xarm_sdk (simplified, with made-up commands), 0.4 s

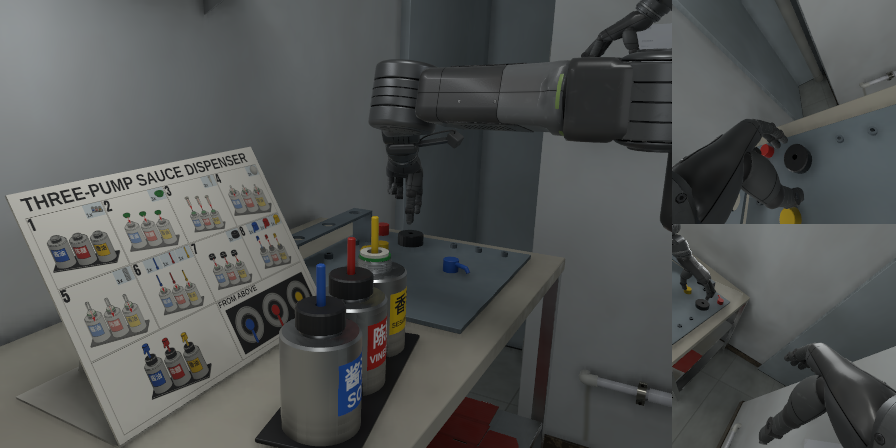R 631 -317 369, 0 0 -100, 83 56 0, 96, tips 15 -12 123, 21 106 124, 4 106 125, -13 107 122, -28 104 102. L 645 174 86, -2 -1 -100, -83 55 1, 69, tips 15 -5 124, 24 -89 125, 6 -89 125, -10 -40 66, -21 -39 59. Base. Camera -483 796 421, 89 -36 -27, -37 -93 0
right.set_servo_cartesian([630.7, -317.1, 368.7, 179.9, 0.1, 124.1])
right.set_gripper_position(850)
right.move_thumb(14.9, -12.1, 123.1)
right.move_index(21.1, 105.7, 124.2)
right.move_middle(4.0, 106.3, 125.3)
right.move_ring(-12.5, 106.7, 121.6)
right.move_little(-28.2, 104.4, 102.2)
left.set_servo_cartesian([645.4, 174.2, 86.3, 179.4, -0.9, -123.4])
left.set_gripper_position(615)
left.move_thumb(15.3, -4.8, 124.4)
left.move_index(23.6, -89.4, 125.4)
left.move_middle(6.4, -89.3, 125.2)
left.move_ring(-9.6, -40.1, 66.4)
left.move_little(-21.2, -39.4, 59.5)
base.move(0.0, 0.0, 0.0)

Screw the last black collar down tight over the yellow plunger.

right.set_servo_cartesian([630.5, -317.5, 369.1, 179.9, 0.0, 124.1])
right.move_thumb(14.9, -12.0, 123.1)
left.set_servo_cartesian([669.3, 159.2, 57.7, 179.8, -0.2, -119.8])
left.set_gripper_position(620)
left.move_thumb(15.4, -4.5, 124.4)
left.move_index(23.5, -89.6, 125.4)
left.move_middle(6.4, -89.5, 125.2)
left.move_ring(-9.7, -40.2, 65.7)
left.move_little(-21.0, -39.4, 59.5)
